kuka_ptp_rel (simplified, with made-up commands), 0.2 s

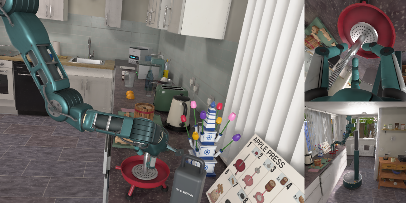R joints 33 27 67 62 -85 129, 524 -93 992, 2 55 -84, -88 -39 -28, 41, tips 0 -29 153, 25 14 152, -25 15 152. Torso joints 836. Base. Camera 314 -850 1452, 24 92 -30, 97 -22 12

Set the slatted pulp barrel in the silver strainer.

PTP_REL {A1 1.10, A2 1.23, A3 4.69, A4 -0.06, A5 -3.76, A6 4.72}
GRIP(41.5)
